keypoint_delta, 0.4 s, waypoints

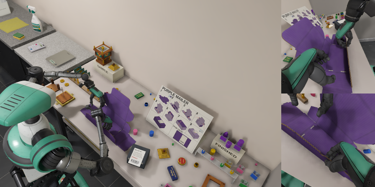R -193 1361 1002, -18 96 -22, 60 29 74, 0, tips 16 45 122, 20 58 125, 4 58 123, -12 57 122, -28 58 109. L -252 1310 1165, -8 92 -37, -95 4 30, 52, tips 16 -13 124, 21 -80 125, 4 -81 126, -12 -81 121, -28 -83 109. Base. Camera 2267, 4 71 71, 100 -5 0

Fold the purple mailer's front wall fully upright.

R500505500500501500500501500t504525486i500480492m500496499r500495498l500498500 L455500549517484451514487486t500500500i500500500m500500500r500500500l500500500 B500500500
